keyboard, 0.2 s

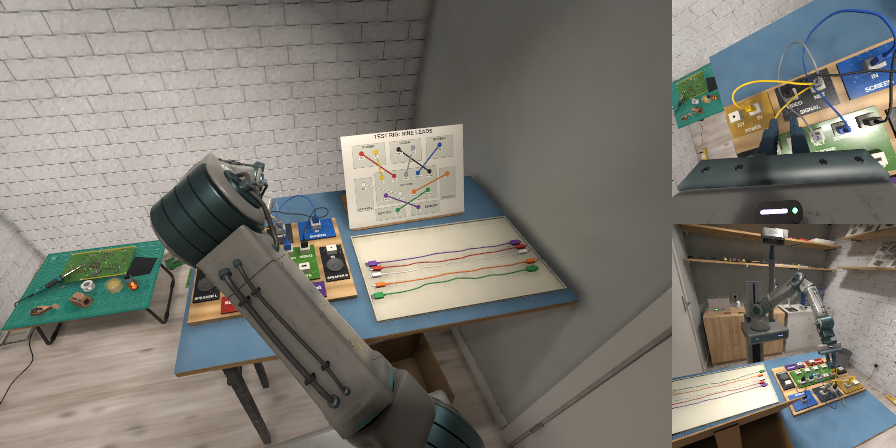R -235 606 671, -16 90 41, 98 19 -5, 16. Base. Head -16 43. Camera 1549, 0 68 73, 100 0 0

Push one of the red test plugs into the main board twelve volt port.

> d30 r3 s6 k6 e4 j4
